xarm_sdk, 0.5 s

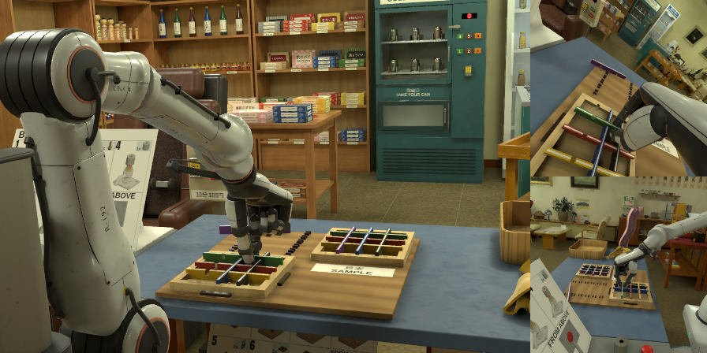R 529 49 47, 4 2 -100, 100 5 4, 0, tips 21 52 176, 23 76 178, 8 59 90, -14 60 81, -31 59 74. Base. Camera -547 -558 464, 86 46 -21, 46 -89 -5
arm.set_servo_cartesian([529.0, 49.4, 47.0, 177.7, -1.0, 92.8])
arm.set_gripper_position(0)
arm.move_thumb(21.4, 52.4, 176.0)
arm.move_index(23.2, 76.4, 178.0)
arm.move_middle(7.8, 59.1, 90.4)
arm.move_ring(-14.4, 60.1, 81.5)
arm.move_little(-30.8, 58.7, 73.5)
base.move(0.0, 0.0, 0.0)

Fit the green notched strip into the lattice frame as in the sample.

arm.set_servo_cartesian([529.0, 49.2, 41.3, 177.9, -0.9, 92.8])
arm.move_thumb(22.5, 58.2, 175.1)
arm.move_index(23.7, 71.0, 176.3)
arm.move_middle(7.7, 58.9, 90.3)
arm.move_ring(-14.8, 59.7, 82.0)
arm.move_little(-29.7, 57.9, 74.3)
base.move(0.1, 0.0, 0.0)
